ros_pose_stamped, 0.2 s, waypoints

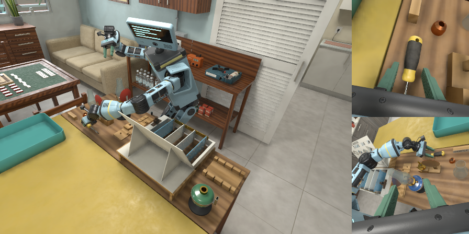R 470 -103 426, 20 74 -64, 76 -53 -38, 51. L 688 163 35, 32 -52 -79, -86 -51 -1, 47. Base. Camera 558 1389 942, -33 -73 -59, -93 36 7
right_pose: {position: {x: 0.4696, y: -0.1027, z: 0.4261}, orientation: {x: -0.836, y: -0.349, z: -0.260, w: 0.334}}
right_gripper: {position: 0.0514}
left_pose: {position: {x: 0.6875, y: 0.1627, z: 0.0349}, orientation: {x: 0.822, y: -0.468, z: 0.284, w: 0.156}}
left_gripper: {position: 0.0466}
base: {forward: 0.0000, left: 0.0000, turn_left: 0.000}

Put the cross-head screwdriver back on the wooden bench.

right_pose: {position: {x: 0.4691, y: -0.1027, z: 0.4263}, orientation: {x: -0.836, y: -0.348, z: -0.260, w: 0.335}}
right_gripper: {position: 0.0519}
left_pose: {position: {x: 0.6849, y: 0.1676, z: 0.0813}, orientation: {x: 0.822, y: -0.468, z: 0.283, w: 0.156}}
base: {forward: -0.0001, left: 0.0002, turn_left: 0.001}
